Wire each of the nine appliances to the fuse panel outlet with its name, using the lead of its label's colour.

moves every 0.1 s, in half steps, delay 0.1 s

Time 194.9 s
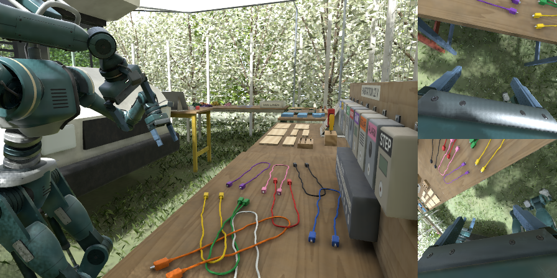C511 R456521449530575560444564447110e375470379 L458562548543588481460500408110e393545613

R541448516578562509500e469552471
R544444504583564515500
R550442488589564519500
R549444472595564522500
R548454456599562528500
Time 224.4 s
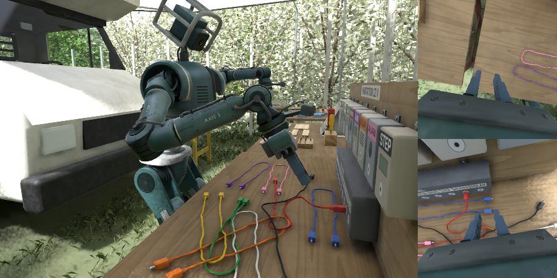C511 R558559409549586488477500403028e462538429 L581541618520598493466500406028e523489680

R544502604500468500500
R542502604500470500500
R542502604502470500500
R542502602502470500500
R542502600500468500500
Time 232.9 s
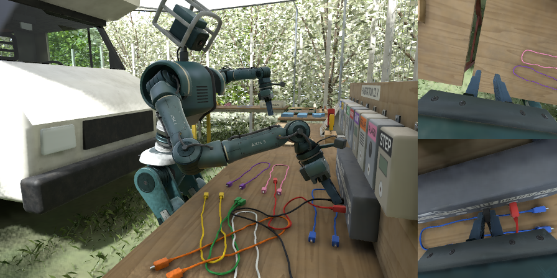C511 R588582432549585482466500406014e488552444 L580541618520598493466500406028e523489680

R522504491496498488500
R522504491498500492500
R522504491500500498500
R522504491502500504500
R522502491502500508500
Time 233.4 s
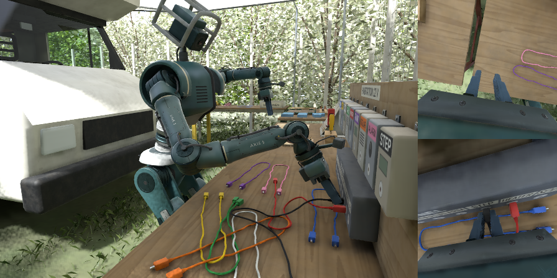C511 R588582432549585482466500406014e487552444 L580541618520598493466500406028e523489680

hold
hold
hold
R510502496
R498502500
R496500502
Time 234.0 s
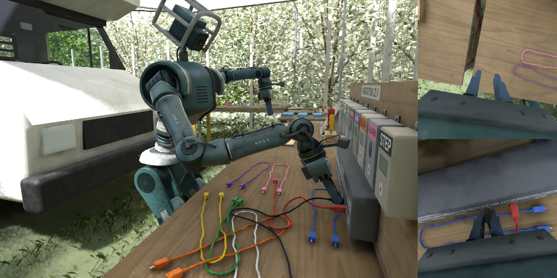C511 R588582432545588483466500406014e490551444 L580541618520598493466500406028e523489680

hold
R498500502
hold
hold
R498500500502500502514
hold
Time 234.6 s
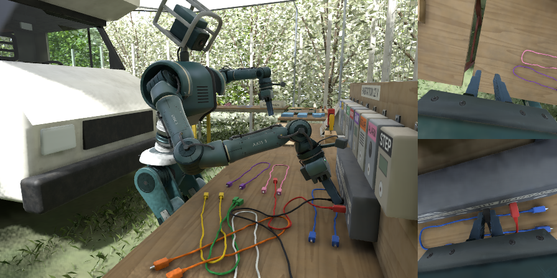C511 R588582432547586483466500406014e489551444 L581541618520598493466500406028e523489680

R500500500
hold
hold
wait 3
R484484505 L503506478
R470468509 L506512458500500498500e562624490
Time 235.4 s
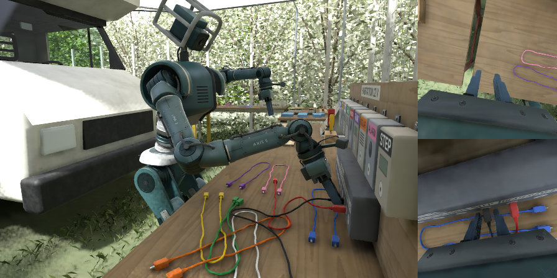C511 R588582432546587484466500406028e489551444 L581541618520598493466500406028e523489680

R458460512500500502500 L510516446498500496500e577656463
R446458512500500506500 L513516433498500494500e578628447
R436456510502498508500 L513518423498500494500e576586435
R422452511504500510500 L513520411498500494500e573560431
R408448512504500512500 L514524399498500494500e575534425
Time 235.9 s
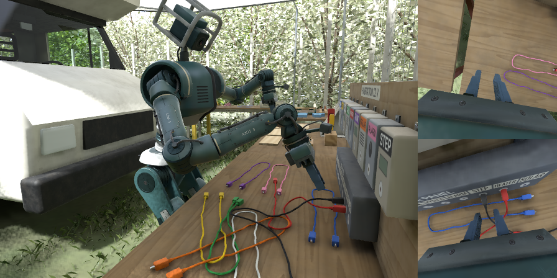C511 R575572435544588484466500406028e481549439 L583545602523597492466500406028e542520670

R400448510505500514500 L516526393498500494500e573518423
R396448508507500514500 L518526393498500494500e565514423
R398450508507500514500e430444463 L518526395498500492500e557512420
R396450508505500514500e418412453 L516526395496500492500e547516414
R394450508505500516500e406394458 L516526395496500494500
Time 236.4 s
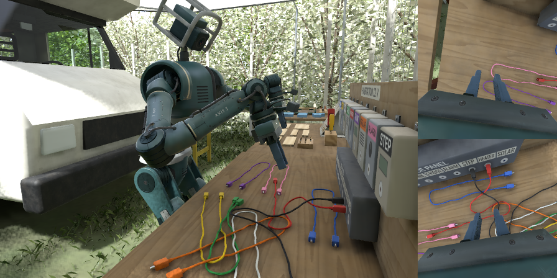C511 R549557437534593488466500406028e465540431 L588552574529595490466501406028e561527648

R396452508507500516500e407396474 L516526395496500494500
R408456508507500514500e422424491 L516524401496500492500
R418458509504498512500 L514524405
R432466507504500510500e468510511 L516526403498500494500
R450478502504500508500e476510509 L518526401496500492500
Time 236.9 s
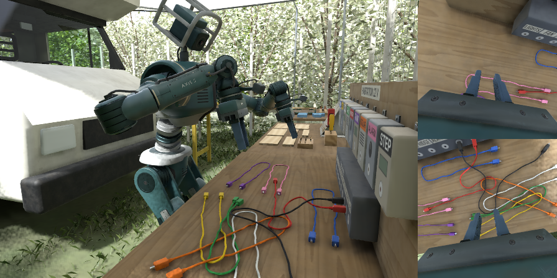C511 R523544439523597491466500406028e444520425 L593559546534593488466500406028e569532623

R468488501e486502507 L518526395496502492500
R488494500 L516526397496500494500
L516528395496500494500
L518528395496500494500
L518528395496500494500
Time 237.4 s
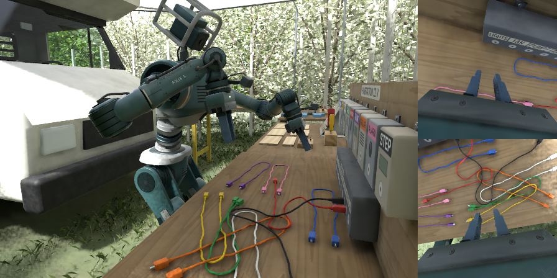C511 R516541439520598493466500406028e440521427 L598566518540591486466500406028e570534598

L518530397496500494500
L516536403496500494500
L515544411498502494500
L512546438498502494500
L507544470496500496500
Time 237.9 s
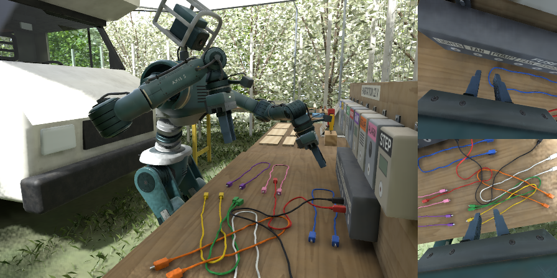C511 R516541439520598493466500406028e440521427 L603575491545588484466501406028e562532573

L504532492
hold
L500504500
L500502500500500500500
hold
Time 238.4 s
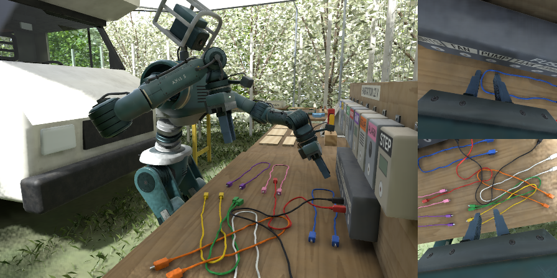C511 R516541439520598493466500406028e440521427 L604581487547587483466500406028e559534569

hold
L500500500500502500500
L504510502500512500500
L508522502500522500500e511504518
L510530502500526500500
L508530500500530500500
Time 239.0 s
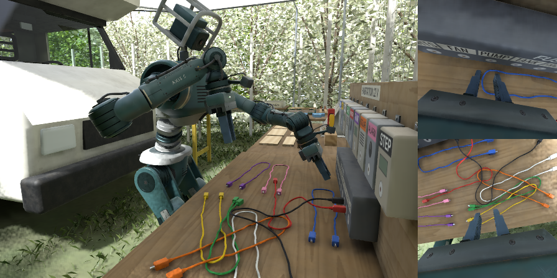C511 R516541439520598493466500406028e440521427 L605584487545587478456500410028e561535572

L506534500500532500500
L504536500500528500500
L502536500498516500500
L502532500
L500520500
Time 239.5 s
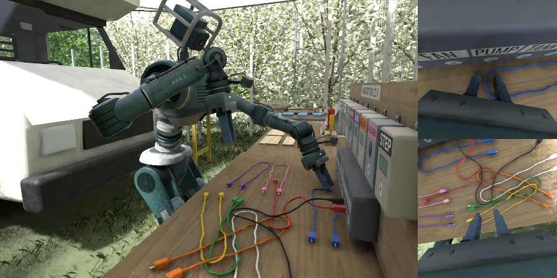C511 R516541439520598493466500406028e440521427 L606592487539586469438500422028e561538575

L500514500502500502471
hold
L498514500500500502500
hold
hold
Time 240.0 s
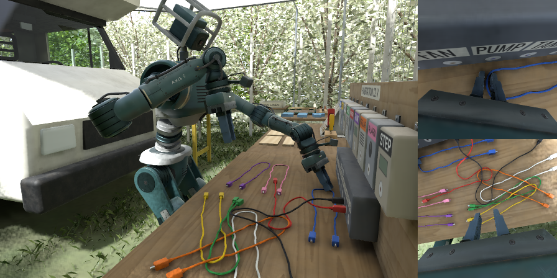C511 R516541439520598493466500406028e440521427 L606593487540586469437501422010e560538575

hold
hold
hold
L502498510500496502500
L505486524500492502500
R500500500 L514478551500488502500
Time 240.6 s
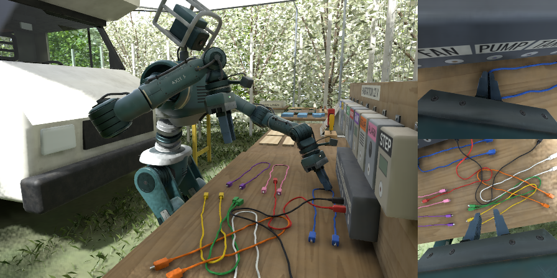C511 R516541439520598493466500406028e440522427 L606593488540587469438500421002e561539576

L521480575500486500500
L523490587500486500500e525504577
L523496587500486500500e521502577
L523498587500486500500
L523498587502484500500
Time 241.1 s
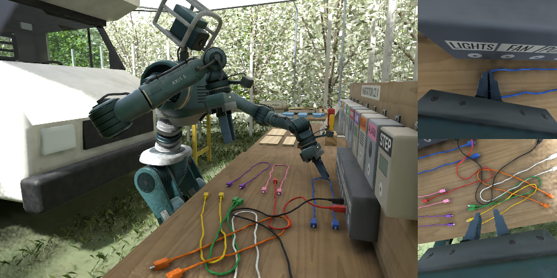C511 R516541439520598493466500406028e440522427 L612589509543586474449500414002e566540593

L523498587502484500500
L521498585500486502500
L521500589500486502500
L517500589500486500500e497494570
L517500587500484500500e495490570
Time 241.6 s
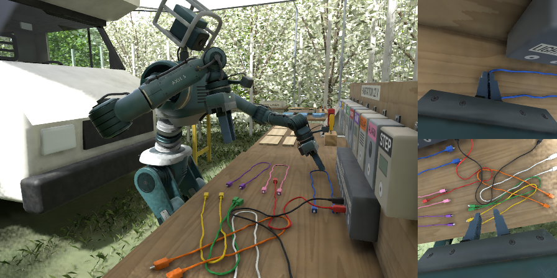C511 R516541439520598493466500406028e440522427 L617589533546587481461500408002e567541613

L513500588500484500500
L511500588500486500500
L512500590502486500500
L512500590502486500500
L510502590500486500500
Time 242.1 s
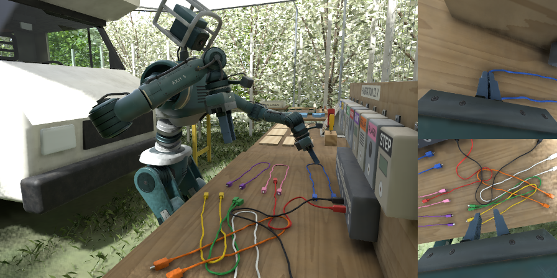C511 R516541439520598493466500406028e440522427 L620589558548587487474500403002e564539631

L510500590500486500500e479480565
L508500590500486500500
L503500588500484500500
L493502588500484500500
L477500585502486500500
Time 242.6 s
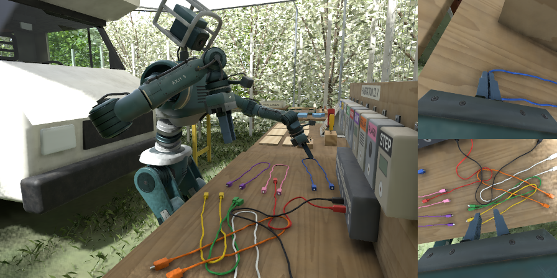C511 R516541439520598493466500406028e440522427 L622589582550586494488500401002e557534648

L461500580502486502500
L449500568500486502500
L438500560500484500500
L430500557500484500500
L428502553500486500500
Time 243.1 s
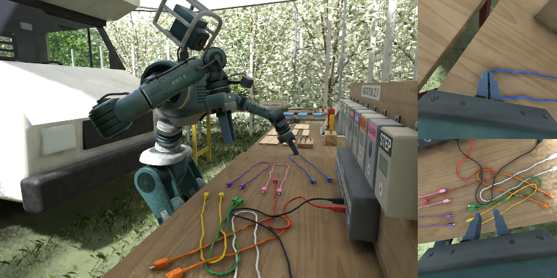C511 R516541439520598493466500406028e440522427 L608589602550586501502500400002e546528664

L428502553500486500500
L428504551500486502500
L432508549500486502500
L438516542500486500500
L459524528500490500500
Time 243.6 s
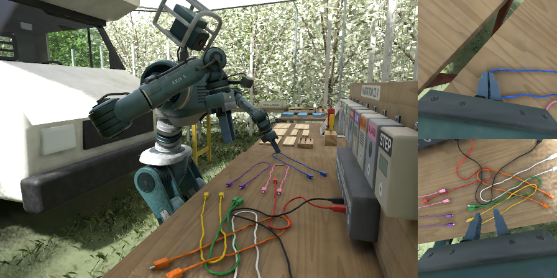C511 R516541439520598493466500406028e440522427 L589590615550587507515500401002e535517675

L481526515502494502500
L494518506
L500506500500498500500
hold
hold
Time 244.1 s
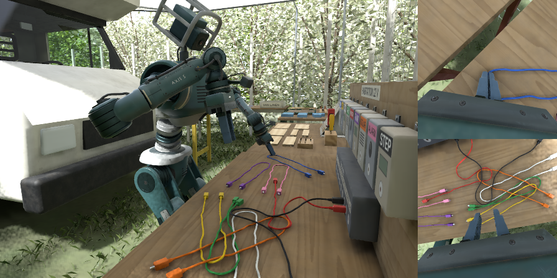C511 R516541439520598493466500406028e440522427 L585593618549586510520500402002e533515676

L500506500500502502540
L500506500500502502540
L500506500500500500540
L500506500500500500540
L500506500500500502540
L500506502500500502540
